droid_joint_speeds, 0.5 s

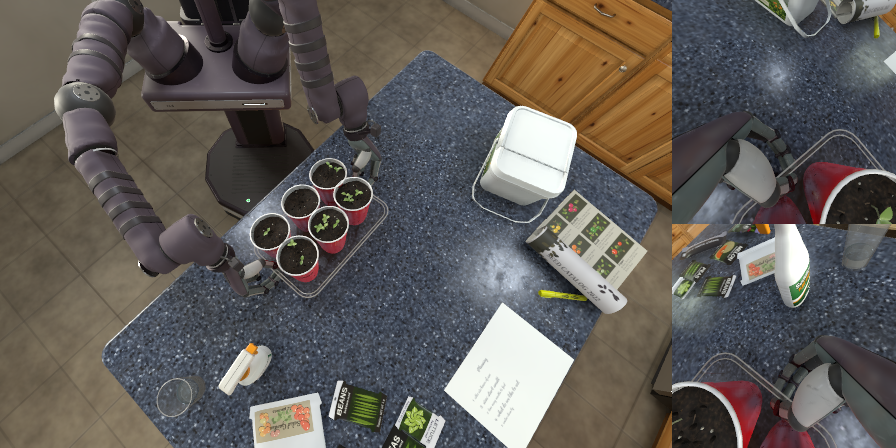R joints -2 78 36 42 139 -50 -111, 734 191 52, -23 74 -63, 76 -27 -59, 3, tips 13 30 139, 20 48 138, 2 48 138, -9 36 58, -23 36 52. L joints -35 26 -61 132 8 -4 104, 510 416 53, 75 -25 -62, 25 -75 61, 4, tips 13 -30 139, 22 -48 138, 10 -49 139, -10 -36 57, -23 -36 52. Torso joints 578. Camera 877 296 834, -32 6 -94, 6 100 4

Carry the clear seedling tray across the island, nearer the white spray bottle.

[0.03, 0.05, 0.01, -0.01, -0.01, 0.02, -0.05, 1.00, -0.002, -0.001, 0.001, 0.000, 0.000, 0.000, -0.001, 0.003, 0.003, 0.000, 0.000, 0.000, 0.000, 0.000, 0.000, 0.13, 0.05, 0.14, 0.02, 0.03, -0.09, 0.01, 1.00, -0.003, -0.001, 0.000, 0.000, 0.000, 0.000, 0.000, 0.000, 0.000, 0.000, 0.000, 0.000, 0.000, 0.000, 0.000, 0.000]
